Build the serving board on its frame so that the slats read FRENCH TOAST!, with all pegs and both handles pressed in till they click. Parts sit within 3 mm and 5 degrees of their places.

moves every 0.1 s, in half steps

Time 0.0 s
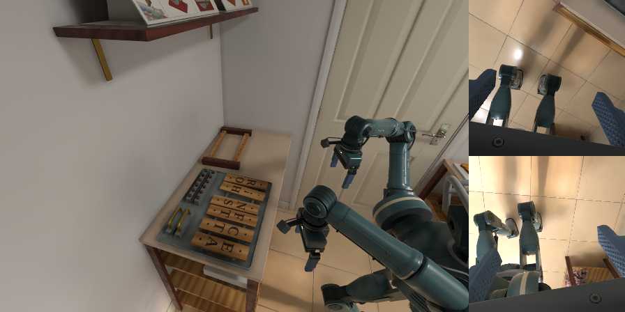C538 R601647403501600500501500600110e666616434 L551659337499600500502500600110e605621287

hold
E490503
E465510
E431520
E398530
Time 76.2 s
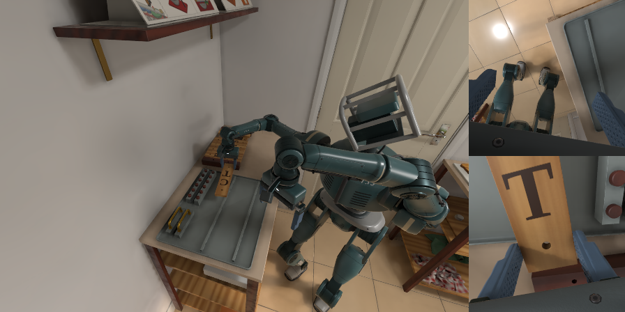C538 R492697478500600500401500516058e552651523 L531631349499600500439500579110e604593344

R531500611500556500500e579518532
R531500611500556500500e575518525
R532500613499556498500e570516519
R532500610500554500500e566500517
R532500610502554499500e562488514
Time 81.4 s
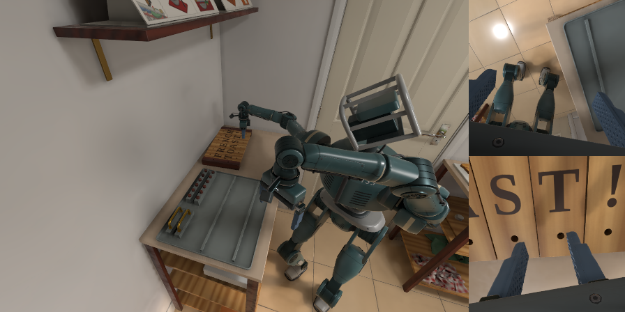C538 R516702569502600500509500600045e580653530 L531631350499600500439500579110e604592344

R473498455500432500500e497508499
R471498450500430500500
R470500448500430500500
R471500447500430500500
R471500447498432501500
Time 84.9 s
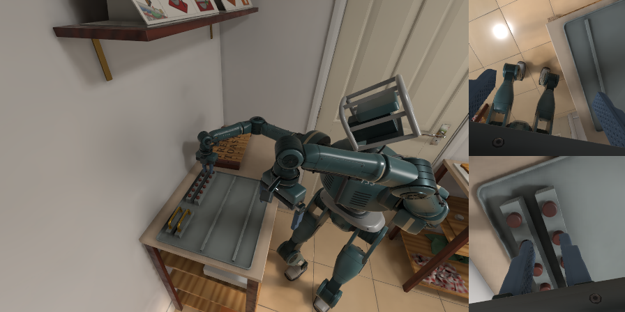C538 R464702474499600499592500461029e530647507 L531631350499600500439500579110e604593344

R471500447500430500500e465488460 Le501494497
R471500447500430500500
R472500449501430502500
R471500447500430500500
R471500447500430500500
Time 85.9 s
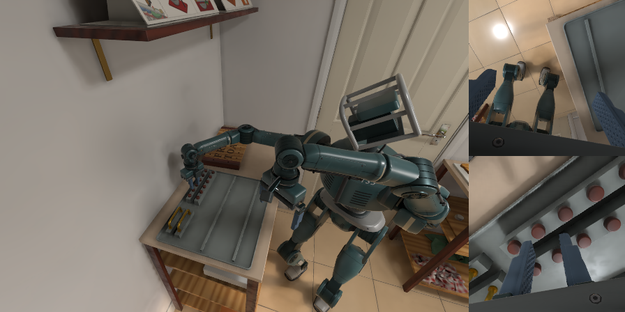C538 R448702445500600500560500580029e514645481 L531631350499600500439500579110e604592344

R473500451500434500500
R479500461501448502500
R486500474501464502500
R492500489500482500500
R496500497500494500500
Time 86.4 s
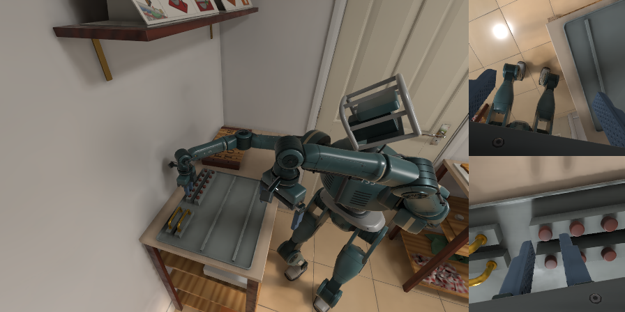C538 R443702437500600500524500597029e511646470 L531631350499600500439500579110e604592344

hold
hold
R500508500
R497518499
R497526499
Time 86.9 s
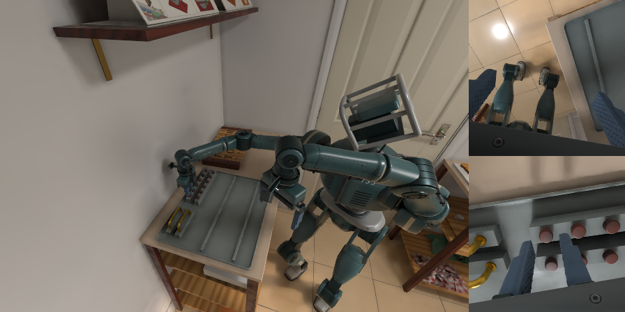C538 R443703436500600500524500597029e511646469 L531631350499600500439500579110e604592344

R499526498
R500524500
R500518500
hold
hold
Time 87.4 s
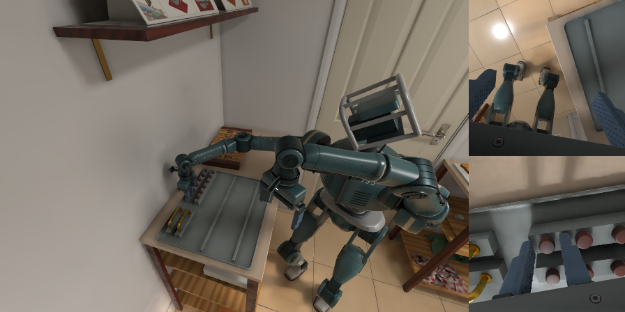C538 R443709436500600500524500597029e511649469 L531631350499600500439500579110e604592344

hold
R500500500502502499471
hold
R500500500500500500500
hold
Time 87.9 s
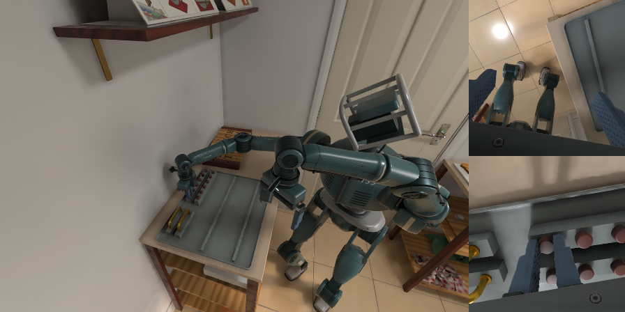C538 R443709436500600501525500597016e511649469 L531631349499600500439500579110e604592344

hold
hold
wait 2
R500478500
R500456500e500474500 Le500502500
R500444500
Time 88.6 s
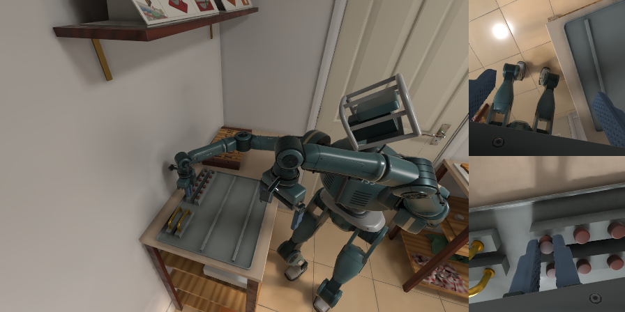C538 R443704436500600500524500597015e511646469 L531631350499600500439500579110e604592344

R505446504
R521458525
R538470550
R554484573
R564496584
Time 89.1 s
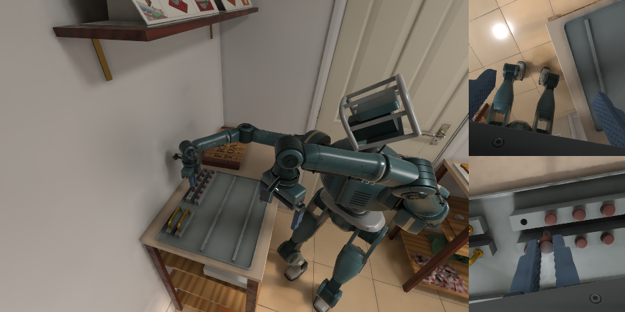C538 R450695445499600500524500597015e515642483 L531631350499600500439500579110e604592344

R567500586
R567500586
R567500586
R567502586
R568502588
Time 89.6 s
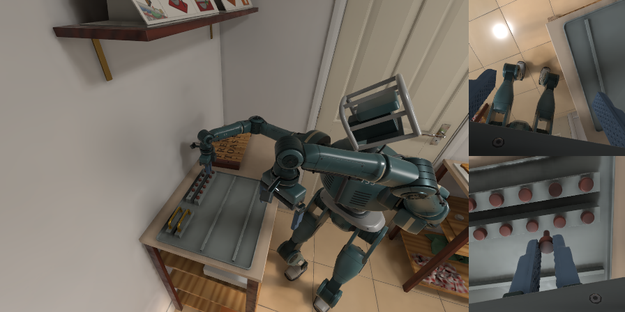C538 R468695468499600500524500597015e531646508 L531631350499600500439500579110e604592344

R567500586
R568500588e579520557
R567500586e582526551
R567500586
R567500586
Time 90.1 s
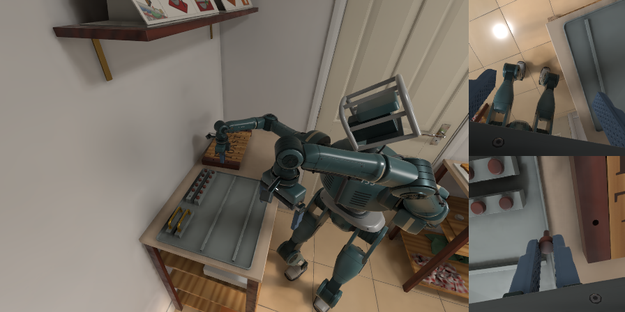C538 R483694488499600500524500597015e552651523 L531631350500600500439500579110e604593344

R568502588
R566502585
R560500577
R548500563
R533500544e543490508
